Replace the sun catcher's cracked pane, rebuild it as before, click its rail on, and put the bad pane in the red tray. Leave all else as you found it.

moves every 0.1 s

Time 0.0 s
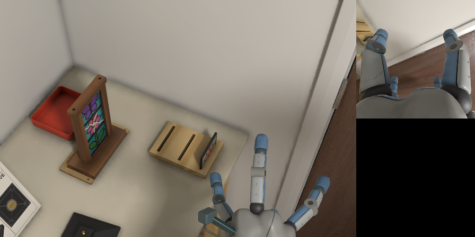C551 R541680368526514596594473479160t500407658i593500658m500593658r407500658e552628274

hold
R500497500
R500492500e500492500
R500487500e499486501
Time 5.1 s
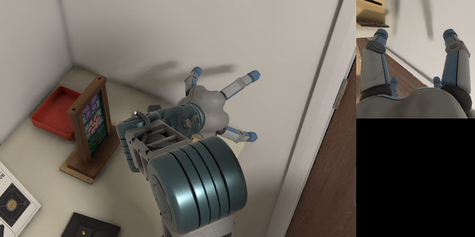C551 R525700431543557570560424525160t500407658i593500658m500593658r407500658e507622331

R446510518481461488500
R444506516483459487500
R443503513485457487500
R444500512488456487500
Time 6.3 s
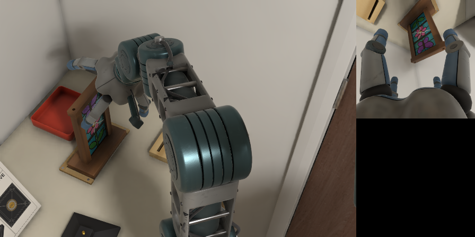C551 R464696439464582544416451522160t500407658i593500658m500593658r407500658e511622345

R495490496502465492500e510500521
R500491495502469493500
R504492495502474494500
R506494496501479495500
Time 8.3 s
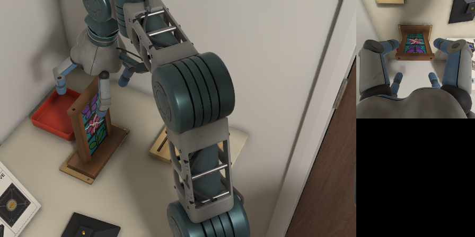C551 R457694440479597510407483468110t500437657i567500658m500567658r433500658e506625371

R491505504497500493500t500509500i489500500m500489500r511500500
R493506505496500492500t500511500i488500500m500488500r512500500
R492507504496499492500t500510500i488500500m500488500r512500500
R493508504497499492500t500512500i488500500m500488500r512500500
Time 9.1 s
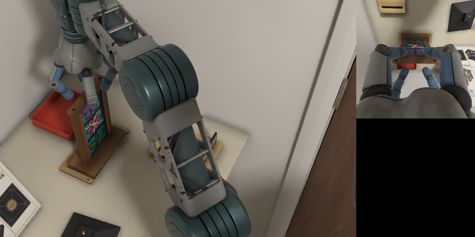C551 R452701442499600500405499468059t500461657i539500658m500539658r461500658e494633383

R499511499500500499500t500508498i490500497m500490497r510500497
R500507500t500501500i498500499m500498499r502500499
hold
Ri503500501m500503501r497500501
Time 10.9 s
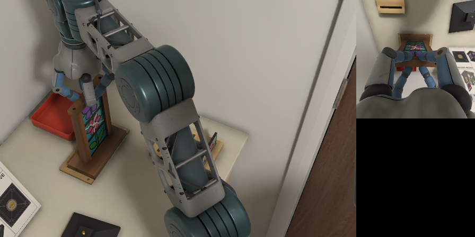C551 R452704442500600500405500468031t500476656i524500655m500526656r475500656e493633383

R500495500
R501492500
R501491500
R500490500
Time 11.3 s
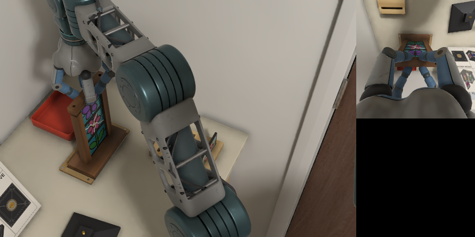C551 R452701442500600500405500468031t500476656i524500655m500526656r475500656e493633383

R499491500
hold
R500499500
hold
hold
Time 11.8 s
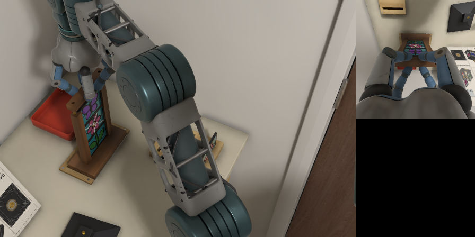C551 R452699442500600500405500468031t500476656i524500655m500526656r475500656e493633383

R502494498
R505489494500500501500
R513492486502500504500
R519500478504500508500i479499490m500477488r522499489
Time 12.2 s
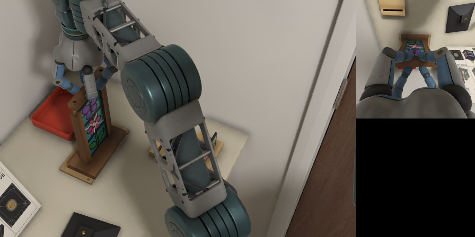C551 R454697440498600501405498468031t500476656i524500655m500526656r475500656e497630379

R521508475506500512500t500515493i478499488m500475486r524499487
R520515476506500514500t500517492i474499486m500472484r528499485
R517520480507500515500t500520490i471499483m500468481r531499482
R515523482507500516500t500521489i469499482m500467480r532499480
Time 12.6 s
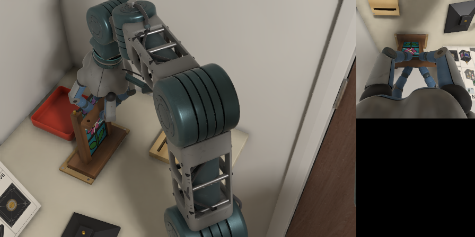C551 R462702430478597511407483467030t500476656i524500655m500525656r475500656e509623361

R514526483507500516500i470499482r532499480
R514530485507501515500i470499482r532499481
R513538486504501509500i470499482r532499481
R512543486501501502500i470499482r532499481
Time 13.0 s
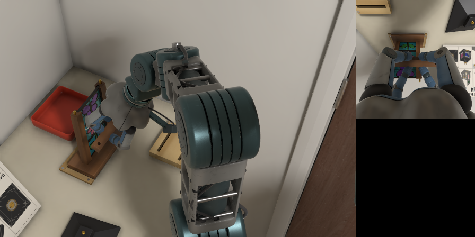C551 R467715424459589520412468465030t500476655i524500655m500525656r475500656e514622353

R509542489497500494500i470499482r532499481
R506536492494500487500t500520490i470498482r532498481
R503532495492500484500i470498482r532498481
R501530497492500483500i470498482r532498481
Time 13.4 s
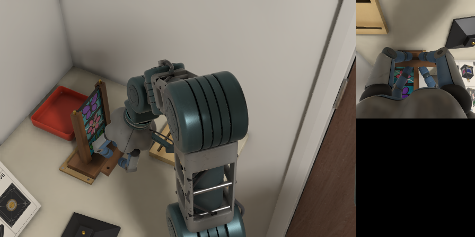C551 R470731420473595513408478467030t500476655i524500655m500525656r475500656e509623361

R501530497492501483500i470498482r532498481
R501532498492501484500i470498482r532498481
R500533498494500487500i470498482r532498481
R500533499496500490500i470498482r532498481
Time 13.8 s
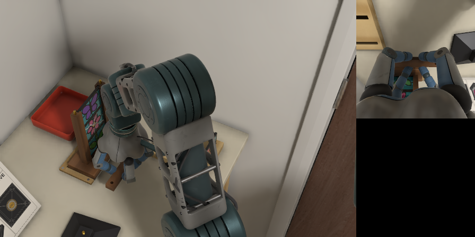C551 R471745419495600502405495469030t500476655i524500655m500525656r475500656e499628374

R500527500498500494500i470498482r532498481
R500521500i470498482r532498480
R501515500500500500500i470498482r532498480
R501511500i470498482r532498480
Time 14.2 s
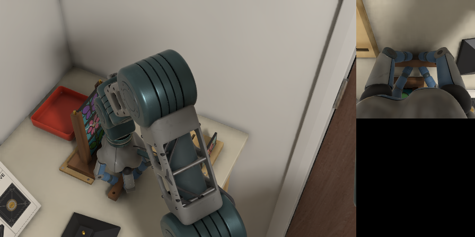C551 R471755419500600500405500469030t500476655i524500655m500525656r476500656e494633381

R500506500t500518491i473498484m500470482r529498483
Rt500513495i480498490m500477488r522498489
Ri480498490r522498489
Rt500513494i480498490r522498488
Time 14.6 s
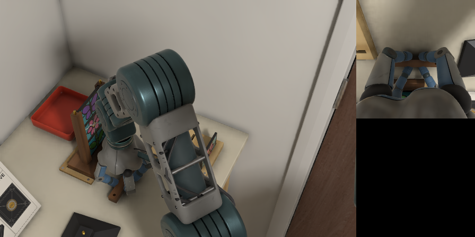C551 R471757419500600500405500469031t500476656i524500655m500525656r475500656e493634381

Ri479497490r522497488
Rt500507497i489499495m500488495r512499495
Rt500500501i500500499m500499500r500500501
Rt500498500i502500500m500502500r498500500
Rt500496500i504500500m500504500r496500500
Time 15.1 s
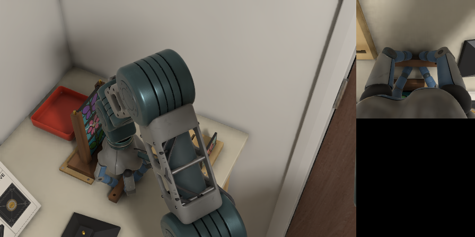C551 R471757419500600500405500469034t500474657i526500656m500527657r473500657e493634381

Rt500492500i508500501m500508500r492500500
Rt500490500i510500501m500509500r491500500
Ri507500501
Rt500497501m500503501r497500501
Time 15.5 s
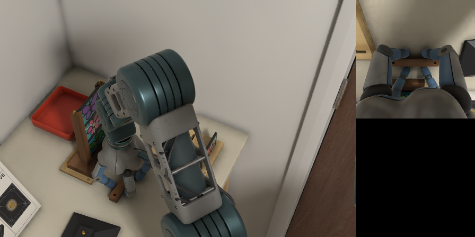C551 R471757419500600500405500469053t500464657i535500657m500536657r465500657e493634381

R500495500
R500487500
R500476500501500501500
R500465502502500504500
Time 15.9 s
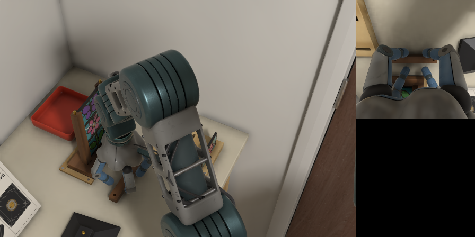C551 R471751419499600501405499469054t500463658i536500657m500537658r464500658e495631378

R499461503504500508500t500501500m500499500
R499465504506500513500
R498471504507500516500t500503499i498500500m500496499r504500499
R497474505508500517500t500506498i491500498m500490497r511500497e520491475
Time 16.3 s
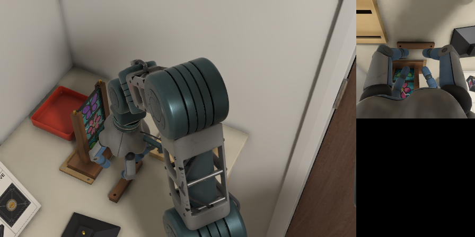C551 R470736420482598509406486469052t500465657i536500657m500535657r464500658e506624367

R497474507508500517500t500503499i497500499m500495498r505500498
R496473507508499516500t500511496i485500494m500484494r516500494
R494469511506499514500t500502502i499500502m500499502r501500502
R491462515504499510500t500501502
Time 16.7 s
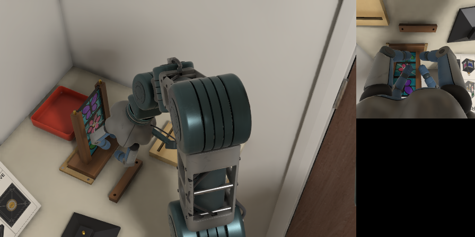C551 R467724424461590520412469465031t500474655i525500654m500523654r477500654e512622358

R488457519503500506500t500500502i502500503m500503503r498500503
R485455522t500503500i498500501m500499501r501500501
R484457524500499501500t500506498i491500497m500491497r509500497
R485461523t500502500i498500500m500499500r501500500
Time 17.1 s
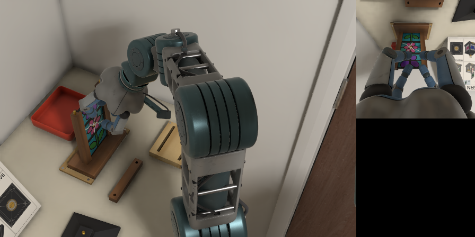C551 R462705433456587522413466464030t500475657i525500657m500525657r476500657e513622358

R488470519t500507498i490500496m500490496r511500496
R492481513500500500500t500498501i502500501m500503501r498500501
R495490507t500498501m500503502r496500502
R497495503
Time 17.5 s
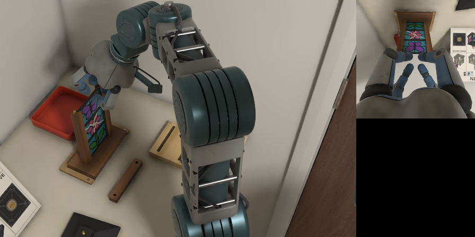C551 R458696439456587522413466464027t500476657i523500656m500523656r478500656e513622362

hold
R500499501i501500501
hold
hold
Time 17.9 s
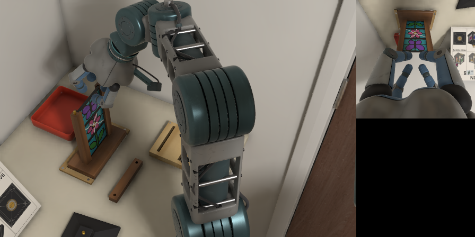C551 R458695439456587522413465464030t500475657i525500657m500525657r475500658e513622363

hold
R496502502498500496500
R493504504496500492500
R490507505494500488500
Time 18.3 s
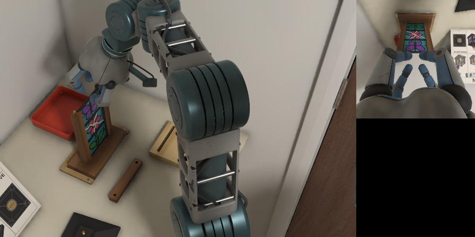C551 R456697440463591518411471465030t500475657i525500658m500525657r475500658e511623365

R490509506493500485500
R491511506493500484500
R492513505493501484500
R493514503493501485500
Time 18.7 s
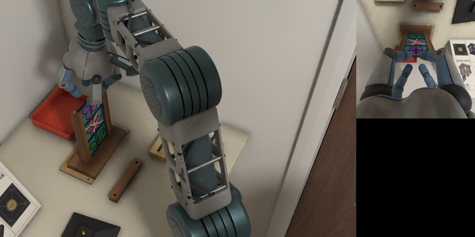C551 R453702442485599508406488468030t500475657i525500658m500525658r475500658e502627376

R494515502493500485500
R496515502494500488500
R498514501496500492500
R500513500
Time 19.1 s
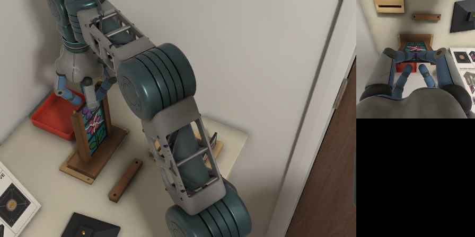C551 R452708443500600499405500468030t500475657i525500658m500525658r475500658e494633384

R500511500
R500507500
hold
hold
Rt500505500i494500500m500494500r506500500
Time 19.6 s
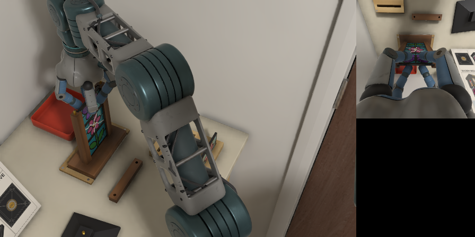C551 R452710443500600500405500468030t500475657i525500658m500525658r475500658e493634384

Rt500503500i497500499m500498499r502500499
Rt500505498i492500497m500492497r509500497
Rt500505500i495500500m500495500r505500500
Rt500503501i497500501m500497501r503500501
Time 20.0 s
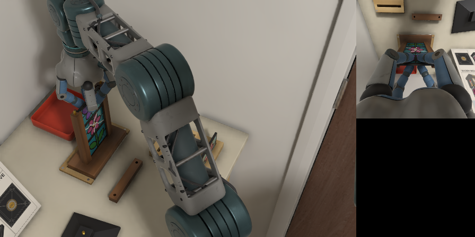C551 R452710443500600500405500468018t500481656i518500656m500518656r482500656e493634384

Rt500503501i498500501m500498501r502500501
Rt500504500i496500500m500496500r504500500
Rt500504499i495500498m500495498r506500498
Rt500507496i489500494m500489494r512500494
Rt500511493i483500490m500483490r517500490
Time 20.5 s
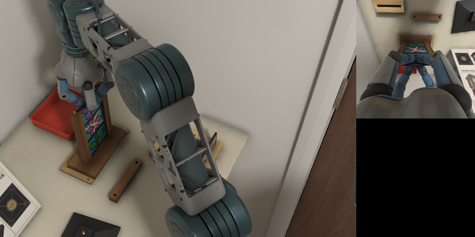C551 R452710443500600500405500468010t500485657i515500656m500515656r485500657e493634384

Rt500510494
Ri486500492m500485492
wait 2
R500493500
R500484500
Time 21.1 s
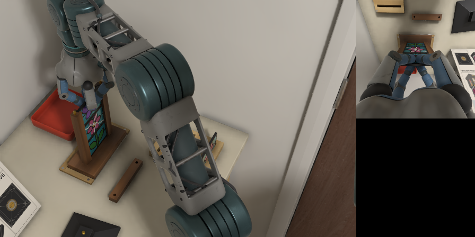C551 R452709443500600500405500468009t500486656i514500656m500514656r486500656e493634384

R501471500
R501462500
R501459500
R502463500
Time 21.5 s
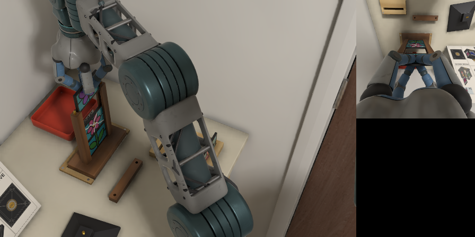C551 R452695443500600500405500468009t500486656i514500656m500514656r486500656e494633384

R510476501500500501500e514496504
R519491502501500503500e525489500
R527508502504500508500e533482486
R530519501506500513500e537480475
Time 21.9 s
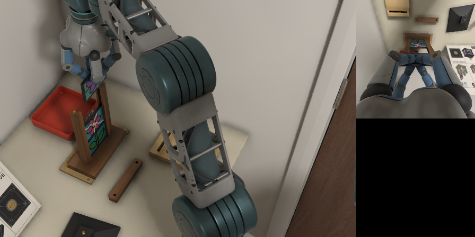C551 R459690444495600503405496468009t500486656i514500656m500514656r486500656e503628382

R528522500507500516500e534484472
R525521501507500517500
R524521501508500517500
R524522501508500516500
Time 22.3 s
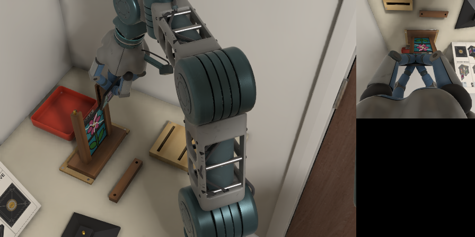C551 R469699444471595514409477466009t500486656i514500656m500514656r486500656e515623371

R527527501507500515500
R530532502506500513500
R533536503504500508500
R535539503
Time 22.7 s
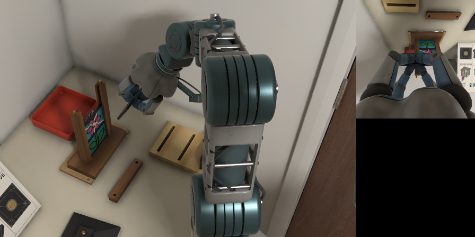C551 R481712445455586522414464464009t500486656i514500656m500514656r486500656e522622370

R535541503499500499500
R534540504498500497500
R531537503497500494500
R527533502496501492500
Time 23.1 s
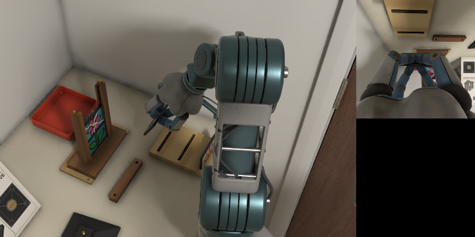C551 R495729447458588520413467464009t500486656i514500656m500514656r486500656e527624382

R518524501497500493500
R511514501
R506506501
R503503500
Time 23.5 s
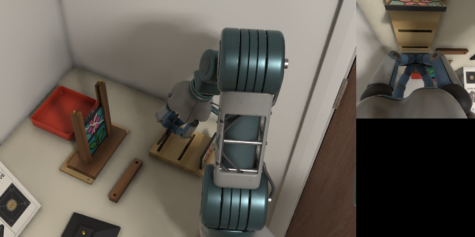C551 R501736447463591518411471465009t500486656i514500656m500514656r486500656e528625387

hold
hold
R500500500
hold
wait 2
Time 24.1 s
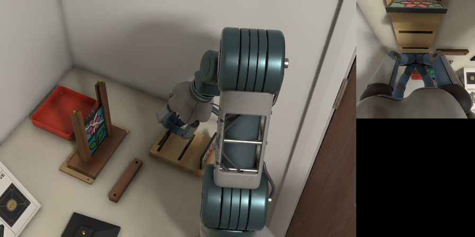C551 R501737447463591518411471465009t500486656i514500656m500514656r486500656e529625387

R498505501500501499500
R497510502499502497500
R496512502498502496500
R496510502498501494500
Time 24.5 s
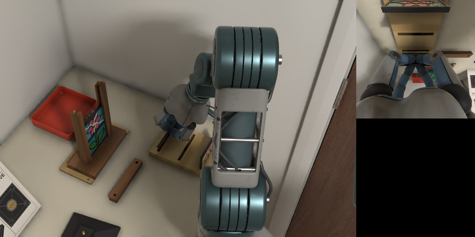C551 R500741448468593517409474468009t500486656i514500656m500514656r486500656e527626389

R497508502498500494500
R497506501497500494500
R496503502496500492500
R495501503494500488500t500508496
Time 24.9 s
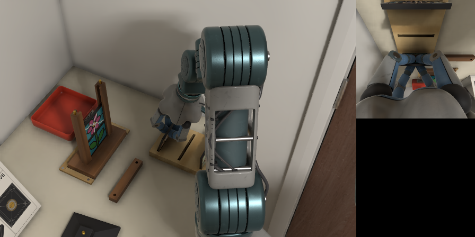C551 R499743448478597511407483469009t500486656i514500656m500514656r486500656e522628392

R493500503493500485500
R492501504493500485500
R493503503494500488500
R495505502496500492500
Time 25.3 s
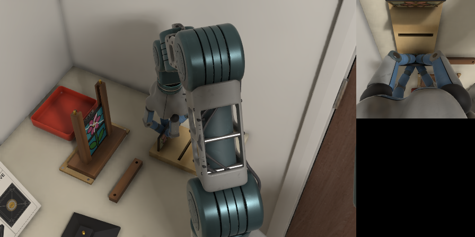C551 R496744449497600502405497470009t500486656i514500656m500514656r486500656e514631395

R497506502
R499507501
hold
hold
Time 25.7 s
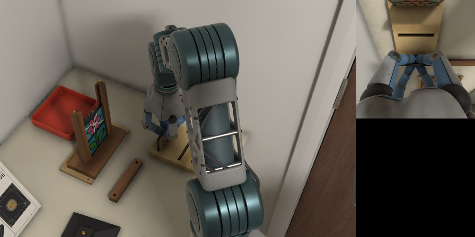C551 R496746450499600501405499470009t500486656i514500656m500514656r486500656e512633397

R500500500
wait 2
Rt500504498i493500497m500493496r508500496
Rt500501500i501500500m500501500r501500500
Rt500498500i502500500m500502500r498500500
Rt500496500i504500500m500504500r496500500
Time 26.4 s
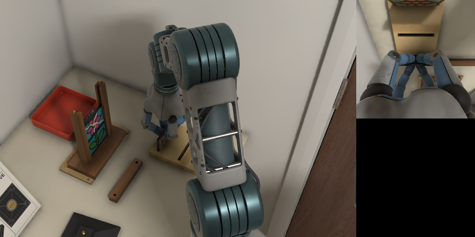C551 R496746450498600501405499470013t500484656i516500656m500516656r484500657e512633397

Rt500492500i508500500m500507500r492500500
Rt500491501i510500501m500509501r490500501
Ri506500501m500506501r493500501
Rt500498501
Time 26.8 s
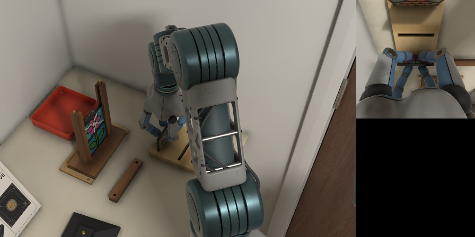C551 R496746450498600501405499470030t500475657i524500657m500524657r475500657e512633397

R500495500
R500487500
R498477499
R496468498
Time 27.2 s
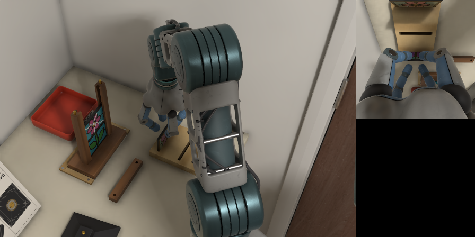C551 R496739449498600501405499470030t500475658i525500657m500524657r475500658e513631394

R491466497502500504500
R486469496505500511500
R485475494507500515500
R485480494508500517500t500499500
